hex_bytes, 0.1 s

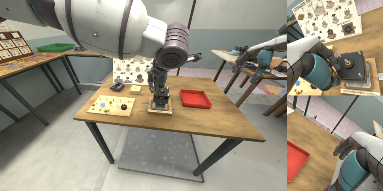R 488 200 427, 0 100 -1, 13 1 99, 90, tips 22 3 153, 34 113 155, 9 113 154. L 61 277 395, 2 100 0, 34 0 -94, 12, tips 22 -42 154, 34 -76 155, 9 -74 155. Base. Head 4 38. Camera 419, 0 61 79, 100 0 0

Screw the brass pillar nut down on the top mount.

8008008008008008003DF8008008008008008008008008007FE8067FB7FF7FF75CF978017E28018018127F8800817801800800800800800
